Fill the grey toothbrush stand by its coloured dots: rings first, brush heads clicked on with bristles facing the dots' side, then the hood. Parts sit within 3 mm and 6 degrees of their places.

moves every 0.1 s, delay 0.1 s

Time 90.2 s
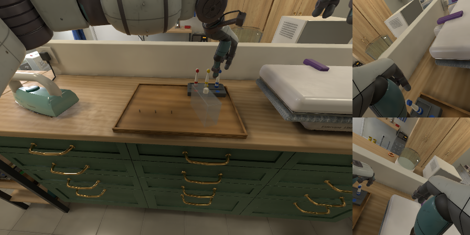C541 R588506345500600500532500595119t521486652i530630654m506630655e647503242 L545555388503600504432505426044t521486653i521399655m508445596e413506337

L470494457498521502500t500496500i500505500m500500497e461508489
L469499454498522502500t500499500i500501500m500500499e461510488
L469501454498521502500e464512488
L471503454498521502500m500500501e467512488
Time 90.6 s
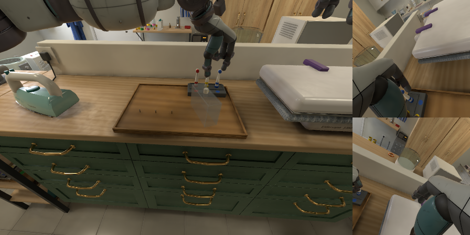C541 R588506345500600500532500595119t521486652i530630654m506630655e647503242 L534550372502600502416503446040t521483653i521402655m508445592e399507333

L475506461498518502500e473512490
L481509471498512502500e480508492
L488509483498506501500
hold
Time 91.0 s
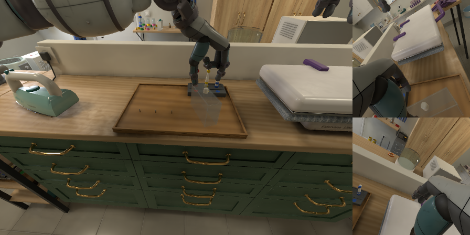C541 R588506345500600500532500595119t521486652i530630654m506630655e647503242 L524552356501600501406501467041t521484653i521400655m508445593e388512329

hold
L501501500
hold
hold
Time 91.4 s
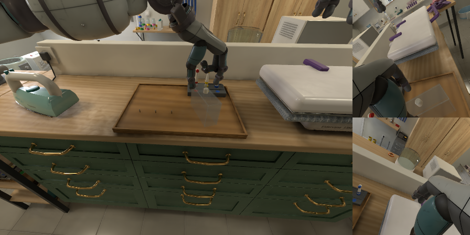C541 R588506345500600500532500595119t521486652i530630654m506630655e647503242 L523553354500600500405500469041t521484653i521400655m508445593e386512328

hold
L503509497
L505517495501500501500
L505521495
L503519498
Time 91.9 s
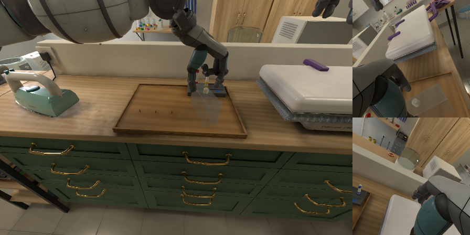C541 R588506345500600500532500595119t521486652i530630654m506630655e647503242 L524555353500600500405500469041t521484653i521400655m508445593e387514329

L501518500
L500517500e497505500
L500510500
L500503500
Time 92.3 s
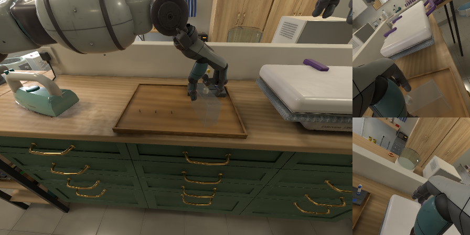C541 R588506345500600500532500595119t521486652i530630654m506630655e647503242 L525564353499600500405499469041t521484653i521400655m508445593e387516329

L500500500500501500500
Lt500497500i500504500
Lt500495500i500505500
Lt500495500i500505500
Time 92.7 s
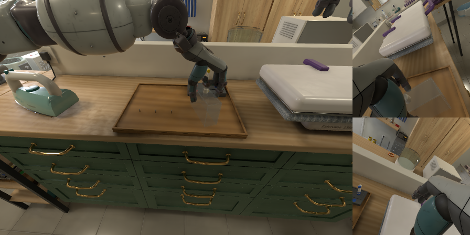C541 R588506345500600500532500595119t521486652i530630654m506630655e647503242 L524564353499600500405500470041t521484653i521401655m508445593e387516329

Lt500496500i500505500
Lt500496500i501505500
Lt500496500i501505500
Lt500496500i501505500
